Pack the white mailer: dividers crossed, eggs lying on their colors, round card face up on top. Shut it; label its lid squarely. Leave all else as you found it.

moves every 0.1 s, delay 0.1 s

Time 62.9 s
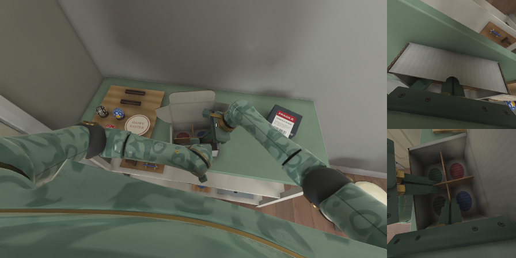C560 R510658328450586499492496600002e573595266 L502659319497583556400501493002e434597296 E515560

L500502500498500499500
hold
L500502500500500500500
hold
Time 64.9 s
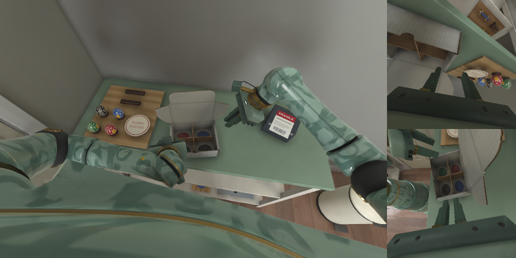C560 R530625329449586498492498600012e594586267 L476642317485570570402501478049e414595290 E515560

R530465514 L444500506508488503500e468486490
R523474510 L444500508506488502500
R515483506 L445500512505487502500
R507492503 L447501516504487502500
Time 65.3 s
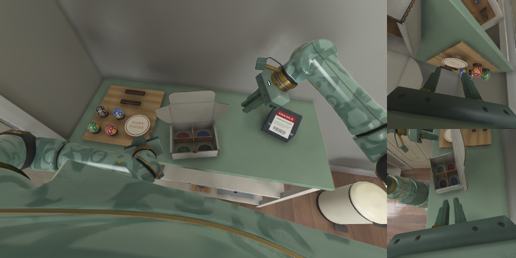C560 R542613334449586498492498600012e601577270 L452642321470563572408501461049e400589285 E515560

R502497501 L450502520503487502500
L451502524502487501500e483479504
L452502525501487501500e485478506
L454501524501488500500
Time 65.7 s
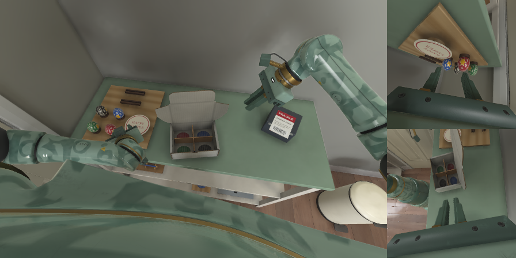C560 R543611335449586497492498600012e602575271 L430643330455559568417501444049e391581285 E515560

R500500500500500501500 L458501522501489500500
L469501516501491501500
L481500510501494501500
L491499505
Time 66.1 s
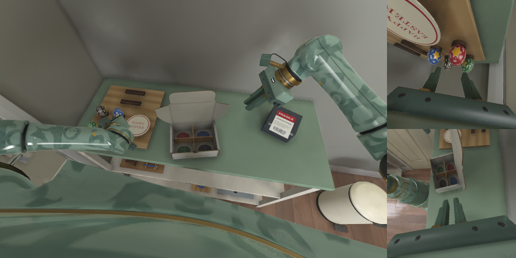C560 R543611335448585497492498600012e602575271 L415644338445558561426502432049e386574286 E515560

hold
L500500499
hold
hold
hold
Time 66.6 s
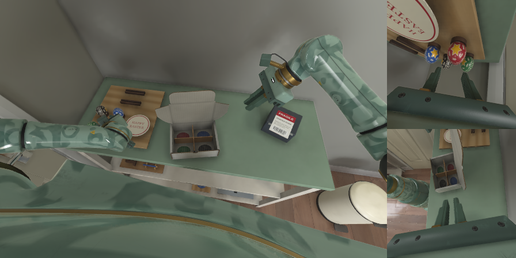C560 R543611335448585497492498600012e602575271 L413644339445557561427502432049e386573286 E515560

L500504499499500500505
L500510499
L500518499
L499523499500500499500
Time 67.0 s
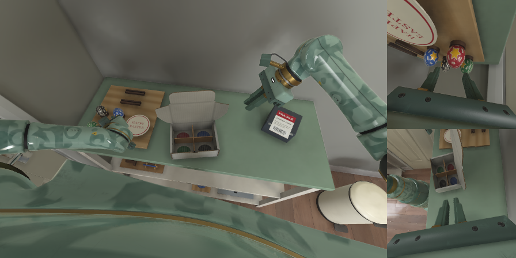C560 R543611335448585497492498600012e602575271 L413647339445558560427501432054e387574286 E515560

L500524498
L500521498
L500515499499500500500
L500509500
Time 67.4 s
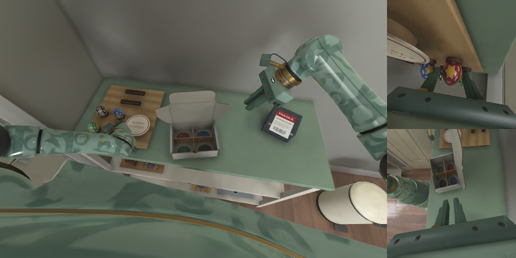C560 R543611335448585497492498600012e602575271 L413657339445558560427502431054e390579286 E515560

hold
hold
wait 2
L500500499500500500497
L500500500500500500496
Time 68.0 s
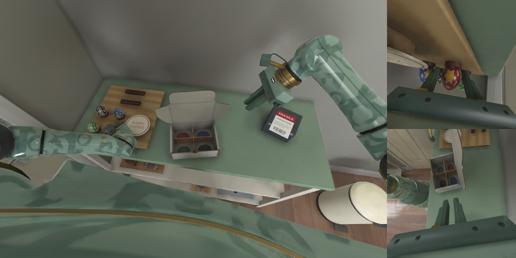C560 R543611335448585497492498600012e602575271 L413659339445559559427501432054e391580286 E515560

hold
L500499500500500500497
hold
L500500499500500500497
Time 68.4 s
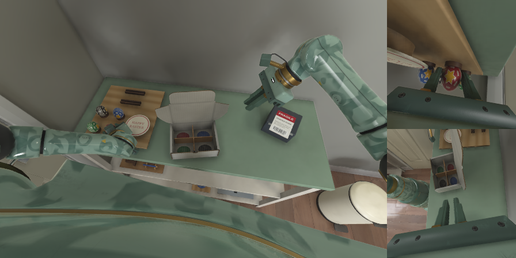C560 R543611335448585497492498600012e602575271 L413659339445559559427501432047e391580286 E515560

L500500499
L500500500500500500497
L500499500
hold
L500498500
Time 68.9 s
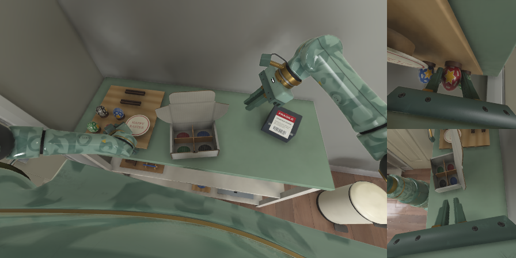C560 R543611335448585497492498600012e602575271 L413659339445559559427501432042e391580286 E515560

L500493500
R500499499 L501485499501499498500
L506476496502497494500
L512470493504494488500e487484499
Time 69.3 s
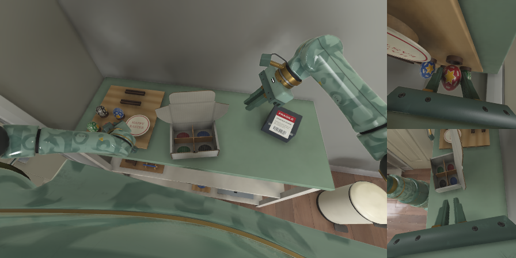C560 R543611335448585497492498600012e602575271 L414654338446559559428503431042e390578286 E515560

L521472488506489479500
L528477485508484471500
L533483484508479467500
L534488485508477466500
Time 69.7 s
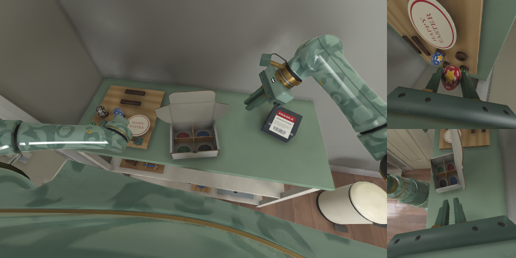C560 R543611335448585497492498600012e602575271 L423643333457571556448532420042e384573284 E515560

L535493486507475466500
L535496487506474468500
L536498487505472469500
L537499487504470470500e509515498
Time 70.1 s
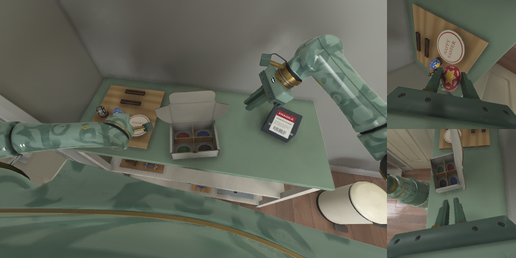C560 R543611335448585497492498600012e602575271 L438640327475583550502552415042e384574282 E515560

L537500488504469471500
L537501489505468473500
L538502489505467474500
L539503490505467475500
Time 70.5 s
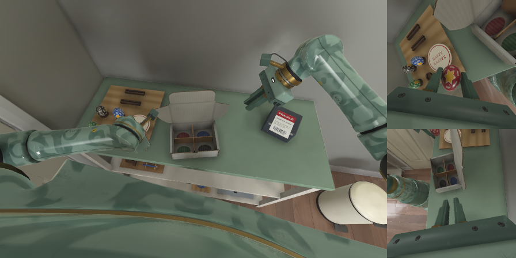C560 R543611335448585497492498600012e602575271 L454640322488588547560544433042e390583280 E515560

L540504492505467476500
L540504494505467478500
L540505501505470480500e540530487
L541506509504474483500e543525493
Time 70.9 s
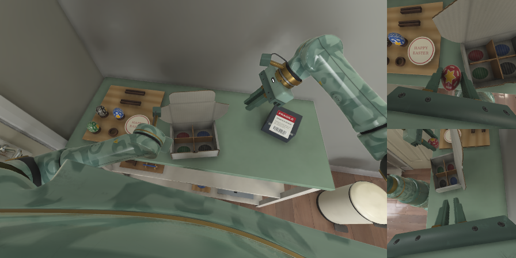C560 R543611335448585497492498600012e602575271 L472642320495587548595519475042e403598273 E515560

L541507516503479486500e544519500
L538508519503484490500
L529506516502490493500
L518503510501495495500
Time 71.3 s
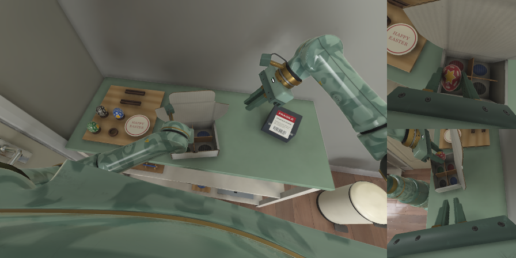C560 R543611335448585497492498600012e602575271 L488645326496586550600502505042e421607272 E515560

L508500505501498498500
L502500502
hold
hold
L499501504
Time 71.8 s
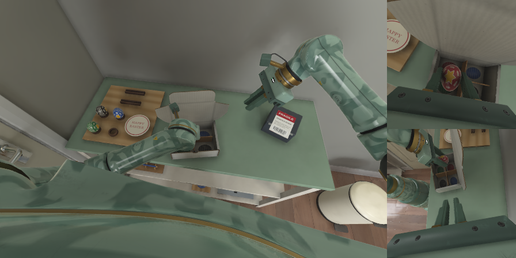C560 R543611335448585497492498600012e602575271 L491646329496586551600499508042e427608273 E515560

L499503509
L498508515
L498513518
L498520514
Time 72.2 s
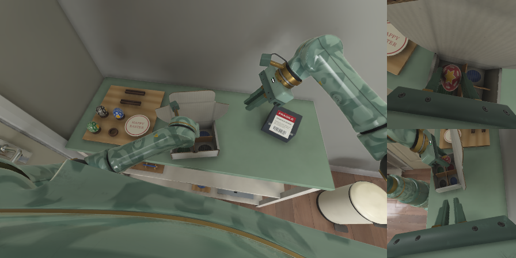C560 R543611335448585497492498600012e602575271 L491648332497586551600499508042e427607275 E515560

L498524509e497496508
L499524503
L500520501500500499500
L500514499
